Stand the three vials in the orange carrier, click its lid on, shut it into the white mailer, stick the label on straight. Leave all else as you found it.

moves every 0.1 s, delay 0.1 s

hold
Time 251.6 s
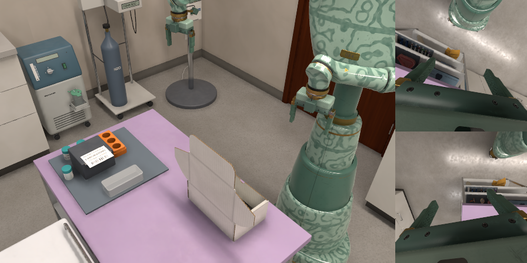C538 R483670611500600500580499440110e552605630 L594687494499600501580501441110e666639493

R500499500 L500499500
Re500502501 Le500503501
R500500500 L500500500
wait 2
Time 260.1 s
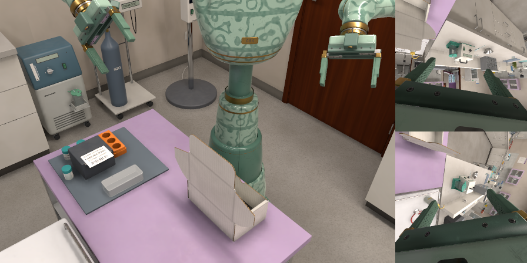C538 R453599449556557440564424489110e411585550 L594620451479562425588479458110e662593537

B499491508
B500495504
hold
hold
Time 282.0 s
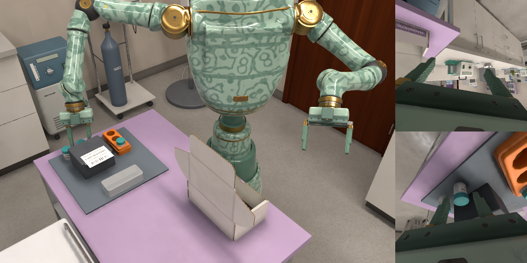C538 R392717508506591460599500516052e403612575 L593678452480562424589479460110e658661538

R500499501500500500473
hold
hold
R500500500
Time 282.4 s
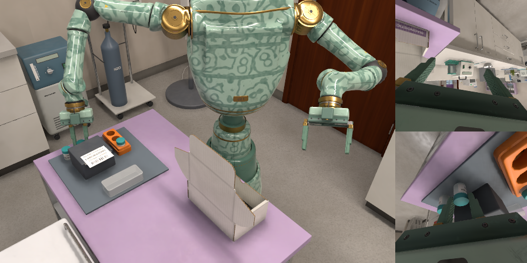C538 R392717508506591460599500516031e403612576 L593678452480562424589479460110e658661538

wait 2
R500489500
R500477500
R501467501
R503462502500499500500
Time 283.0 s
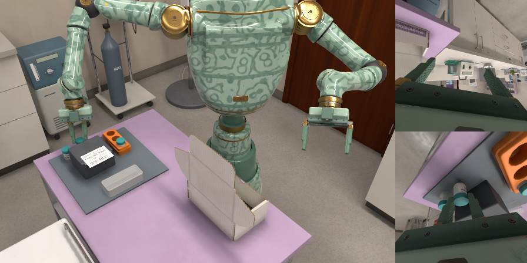C538 R392712508506591460599500515031e404609577 L593678452480562424589479460110e658661538

R511463504500495500500
R522470507500489499500
R533482511500484499500
R541493514500481500500
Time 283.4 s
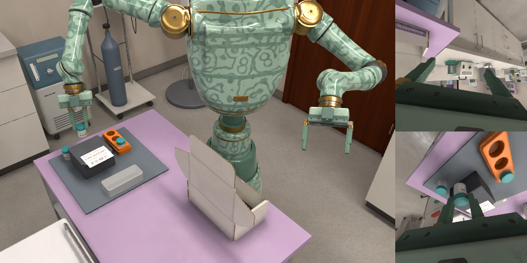C538 R397698509509591461597500523031e407600584 L593678452480562424589479460110e658661538

R546499516500478500500
R547502516500477499500
R539510514500481499500
R527518510500487499500
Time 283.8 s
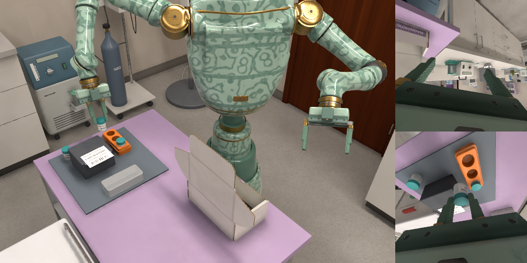C538 R418696516522591466584501554031e409599589 L593678452480562424589479460110e658661538

R515524505500493499500
R505523501
R500515500
hold
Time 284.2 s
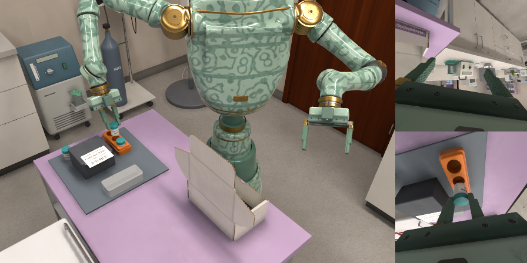C538 R423705518526591468579500562031e407603586 L593678452480562424589479460110e658661538

hold
hold
R501506500
R501512499
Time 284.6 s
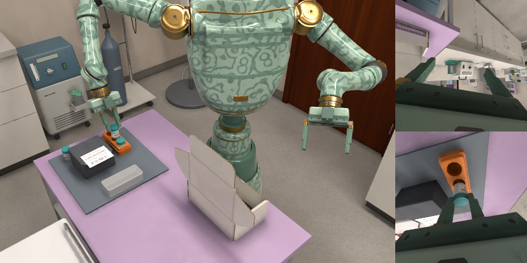C538 R423707518525591468579500562031e406604585 L593678452480562424589479460110e658661538

R500515499
R500514500
R500514500
R500513500500500501515
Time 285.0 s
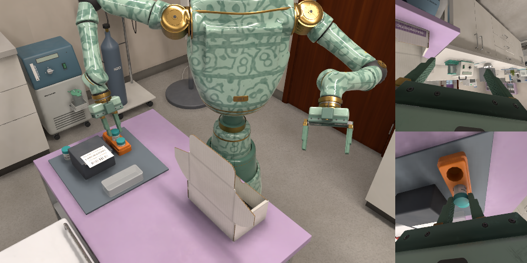C538 R423713517526591468579500562031e405608581 L593678452480562424589479460110e658661538

R500508501
R500502501500500500500
hold
R500500500
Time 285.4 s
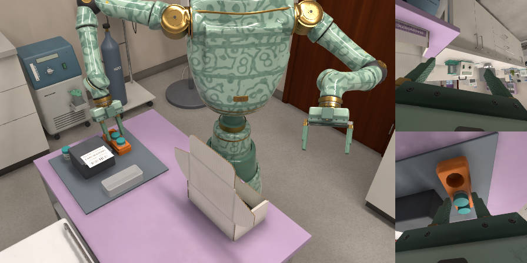C538 R423716517525591468579500562046e404609580 L593678452480562424589479460110e658661538

R500500500
hold
hold
R500487500
R499475500
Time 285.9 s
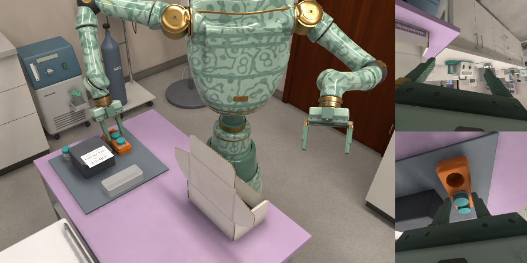C538 R423716517525591468579500562046e405607581 L593678452480562424589479460110e658661538

R492470497501495502500
R483472493503490505500
R474482488504486507500
R466493485505482509503
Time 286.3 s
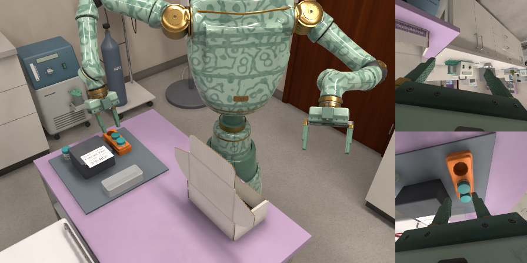C538 R418704515523593473572502569046e406604584 L593678452480562424589479460110e658661538

R462500483506479510500
R460501482506478511500
R458501481506477512500
R458500481506477512500
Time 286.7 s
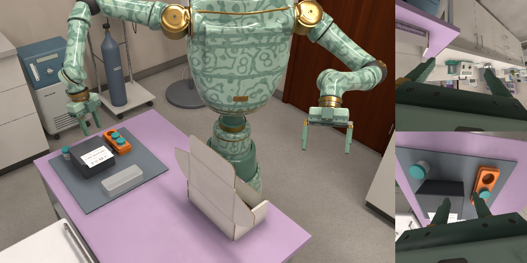C538 R401703508516598487547504588049e403612575 L593678452480562424589479460110e658661538

R460501483506479512500
R464502485505482510503
R472507488504485508500
R481511491502490506500
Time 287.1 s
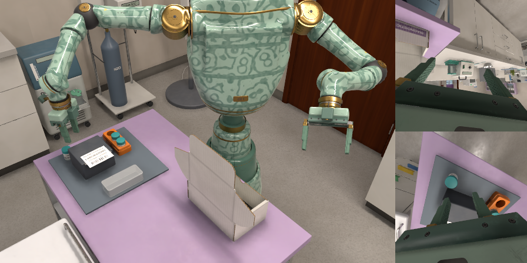C538 R385704502504600498518501598052e402620565 L593678452480562424589479460110e658661538

R490509496501495504500
hold
hold
hold
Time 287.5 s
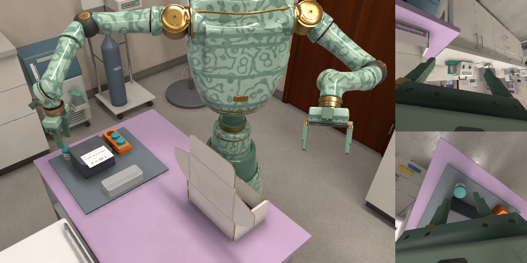C538 R381707500500600500511500599052e402623563 L593678452480562424589479460110e658661538

R500500500
hold
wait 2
R500511499
R499522497
